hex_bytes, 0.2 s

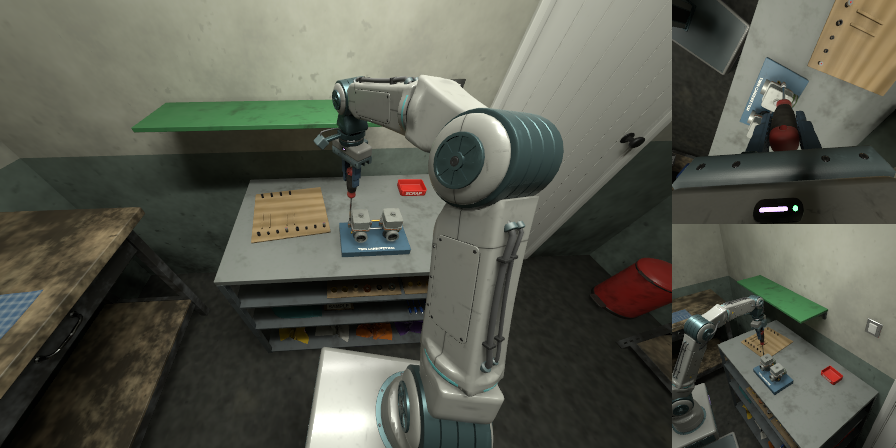R 45 384 552, 4 100 3, -58 0 81, 31. Camera 673, 0 72 69, 100 0 0

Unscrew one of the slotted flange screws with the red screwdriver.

7F77E98007AF804295CB6
